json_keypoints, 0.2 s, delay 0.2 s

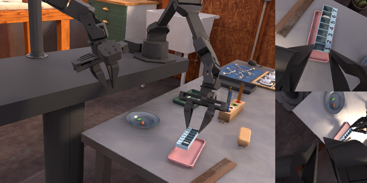R 378 -91 194, 17 29 -94, 28 90 32, 13. L 536 128 55, 15 -50 -85, -96 -28 -1, 35. Camera 930 -584 489, -62 68 -38, 71 70 9
{"right": {"points": [357.4, -125.3, 307.0, 373.6, -105.8, 188.6, 382.6, -76.4, 199.2]}, "left": {"points": [516.9, 187.2, 157.8, 509.3, 120.1, 54.9, 561.7, 135.3, 55.6]}}

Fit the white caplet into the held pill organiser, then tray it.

{"right": {"points": [357.2, -125.6, 306.7, 373.3, -106.1, 188.3, 382.3, -76.7, 198.8]}, "left": {"points": [518.1, 187.9, 140.3, 514.5, 121.0, 37.8, 562.0, 135.8, 38.5]}}
